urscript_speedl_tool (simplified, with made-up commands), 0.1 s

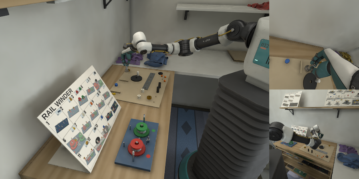R -54 494 1097, -1 100 -1, -70 0 72, 4, tips 16 39 123, 24 58 125, 6 58 124, -10 43 56, -22 42 51. Base. Camera 642, 0 54 84, 100 0 0

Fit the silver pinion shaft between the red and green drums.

speedl(in_tool([0.115, -0.135, 0.008, 0.01, 0.01, -0.71]), a=5)
rq_move(255)
set_thumb([0.000, 0.000, 0.000])
set_index([0.000, 0.000, 0.000])
set_middle([0.000, 0.000, 0.000])
set_ring([0.000, 0.000, 0.000])
set_little([0.000, 0.000, 0.000])
set_base([0.000, 0.000, 0.00])
